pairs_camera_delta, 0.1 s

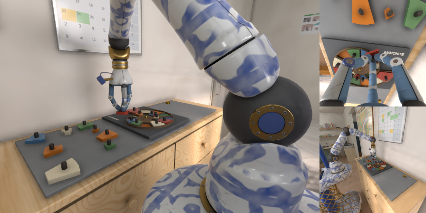R -149 3 643, -1 96 27, -44 -24 86, 7, tips 0 -11 146, 11 6 146, -9 6 147. Base. Camera 266, 2 -96 -27

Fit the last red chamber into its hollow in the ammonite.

position x=+16 y=-6 z=+22 rotation rx=+0.4 ry=-20.7 rz=-5.7 grip=-7 thumb thumb_x=+0 thumb_y=+7 thumb_z=-4 index index_x=-10 index_y=-5 index_z=-6 middle middle_x=+11 middle_y=-6 middle_z=-7 | base forward=+0 left=+0 turn_left=+0.0
